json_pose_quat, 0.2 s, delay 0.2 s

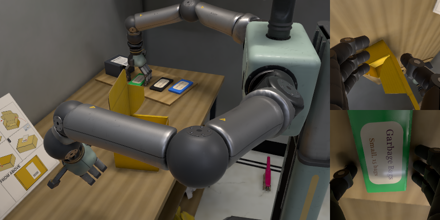R 626 -503 29, -1 0 -100, -98 18 1, 82, tips 0 -51 145, 23 49 146, 0 49 146, -23 49 146. L 557 305 171, 11 -57 -82, 85 -37 38, 45, tips 0 32 145, 23 -30 147, 0 -30 147, -23 -30 147. Base. Camera 199 949 799, 16 -83 -54, -98 -18 -2
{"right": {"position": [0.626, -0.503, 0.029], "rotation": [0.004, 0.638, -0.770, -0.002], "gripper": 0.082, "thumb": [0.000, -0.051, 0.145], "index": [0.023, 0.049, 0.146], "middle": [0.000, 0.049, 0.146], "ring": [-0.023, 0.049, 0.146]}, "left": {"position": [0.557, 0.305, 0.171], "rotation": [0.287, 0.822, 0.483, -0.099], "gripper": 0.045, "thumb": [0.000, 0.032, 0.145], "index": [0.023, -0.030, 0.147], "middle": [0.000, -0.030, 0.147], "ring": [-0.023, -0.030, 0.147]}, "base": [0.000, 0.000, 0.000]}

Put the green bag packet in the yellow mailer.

{"right": {"position": [0.626, -0.503, 0.028], "rotation": [0.003, 0.638, -0.770, -0.002], "gripper": 0.060, "thumb": [0.000, -0.039, 0.145], "index": [0.023, 0.037, 0.146], "middle": [0.000, 0.037, 0.146], "ring": [-0.023, 0.037, 0.146]}, "left": {"position": [0.558, 0.304, 0.172]}}
